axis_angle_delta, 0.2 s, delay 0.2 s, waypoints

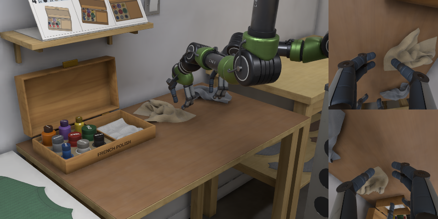R 505 -72 928, 15 12 -98, -94 33 -10, 38, tips 0 -28 146, 12 27 147, -12 27 147. L 518 100 926, 14 -8 -99, 99 7 13, 34, tips 0 26 146, 12 -25 147, -12 -25 147. Base. Camera -584 1125 1527, 70 -60 -39, -65 -76 1

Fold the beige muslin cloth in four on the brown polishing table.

right position: 0.4 -3.2 -0.9; rotation: 0.13 0.06 -0.99 28.9; gripper: 4.1; thumb: 0.0 -0.2 0.0; index: 0.0 0.1 0.0; middle: 0.0 0.1 0.0
left position: 2.0 2.9 -1.0; rotation: -0.95 -0.23 -0.19 1.9; gripper: 3.5; thumb: 0.0 0.0 0.0; index: 0.0 -0.1 0.0; middle: 0.0 -0.1 0.0
base: 0.0 0.0 0.0
